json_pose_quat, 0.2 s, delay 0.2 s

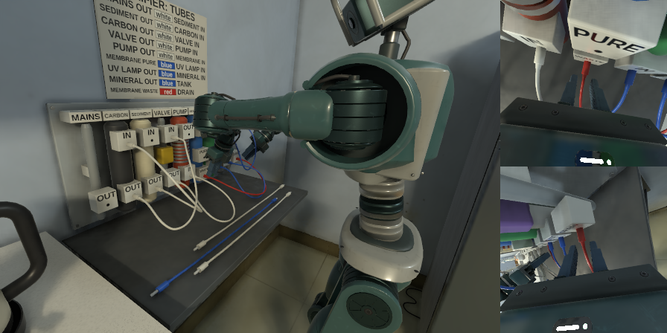R 576 -309 127, 44 58 -69, -3 -76 -65, 24. L 578 -59 111, 40 1 -92, 1 -100 -1, 24. Base. Camera -9 631 427, 49 -82 -30, -85 -52 4
{"right": {"position": [0.576, -0.309, 0.127], "rotation": [0.337, -0.914, 0.093, -0.208], "gripper": 0.024}, "left": {"position": [0.578, -0.059, 0.111], "rotation": [0.005, -0.979, -0.003, -0.205], "gripper": 0.024}, "base": [0.000, 0.000, 0.000]}

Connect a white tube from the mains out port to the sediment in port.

{"right": {"position": [0.492, -0.315, 0.137], "rotation": [0.304, -0.919, 0.144, -0.207]}, "left": {"position": [0.493, -0.058, 0.122], "rotation": [0.020, -0.977, -0.062, -0.204]}}
